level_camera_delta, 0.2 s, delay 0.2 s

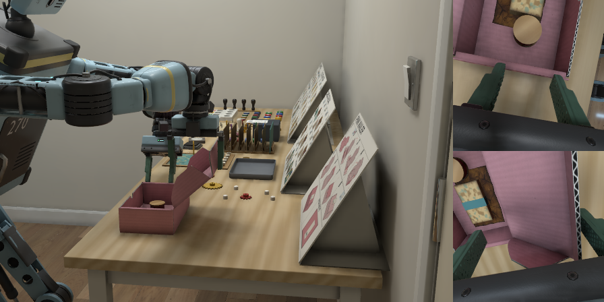R -75 370 1354, 1 100 -2, 99 -1 -12, 109. L -189 460 1519, -6 87 -48, -99 1 14, 56. Base. Camera 533, 0 24 97, 100 0 0

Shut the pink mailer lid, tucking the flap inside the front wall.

R455494520500500500500 L499507501502500500501 B500500500
